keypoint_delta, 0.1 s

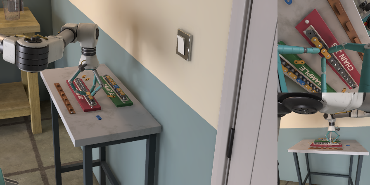R -189 748 1617, -1 100 0, -70 0 71, 27, tips 0 -19 167, 18 11 168, -17 9 167. Base. Camera 756, 1 40 92, 100 -3 0

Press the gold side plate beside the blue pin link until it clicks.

R500500500503500497497499503t500498501i500499500m499501500 B500500500
